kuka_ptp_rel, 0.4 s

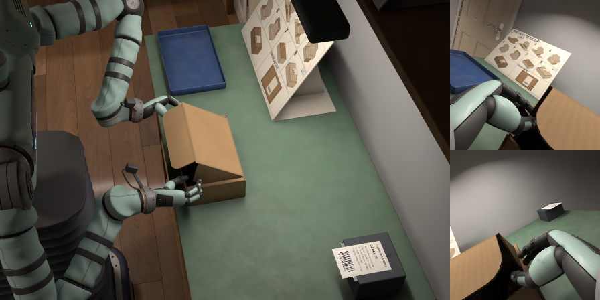R joints 9 35 -34 136 -6 -64 147, 451 -114 895, 61 73 -31, 76 -64 0, 21, tips 12 22 104, 18 57 106, 4 55 105. L joints 86 45 -115 133 118 136 -25, 466 108 895, 77 -57 -31, -59 -80 0, 6, tips 13 -29 105, 18 -47 106, 3 -48 104. Torso joints 207. Base. Camera 363 -1068 2095, 12 65 -75, 98 -19 -1

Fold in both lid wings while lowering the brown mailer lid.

R: PTP_REL {A1 4.55, A2 22.18, A3 3.37, A4 0.99, A5 17.33, A6 15.72, A7 -5.40}
R: GRIP(26.3)
R: SET_thumb({thumb_x 0.7, thumb_y -1.9, thumb_z 0.0})
R: SET_index({index_x 0.1, index_y 1.2, index_z -0.7})
R: SET_middle({middle_x -0.2, middle_y 3.3, middle_z -0.2})
L: PTP_REL {A1 -0.03, A2 0.05, A3 -0.01, A4 0.00, A5 0.01, A6 -0.09, A7 0.07}
L: GRIP(0.0)
L: SET_index({index_x 0.1, index_y -1.2, index_z 0.8})
